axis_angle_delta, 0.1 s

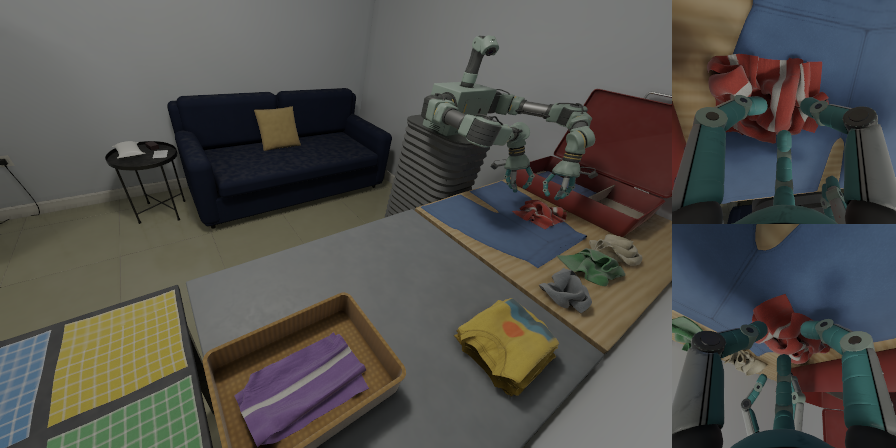R 468 -21 920, 39 15 -91, -27 96 4, 41, tips 0 -29 147, 25 14 147, -25 14 146. L 590 73 923, 19 -13 -97, 52 -83 21, 42, tips 0 28 146, 25 -15 146, -25 -14 147. Base. Camera 970 -1331 1492, -65 45 -61, 51 86 8

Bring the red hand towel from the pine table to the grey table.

right position: 0.7 1.9 -1.4; rotation: 0.64 -0.57 -0.52 2.9; gripper: 4.1; thumb: 0.0 0.0 0.0; index: 0.0 0.0 0.0; middle: 0.0 0.0 0.0
left position: 1.2 -1.4 -1.4; rotation: 0.08 -0.22 -0.97 12.9; thumb: 0.0 0.0 0.0; index: 0.0 0.1 0.0; middle: 0.0 0.0 0.0
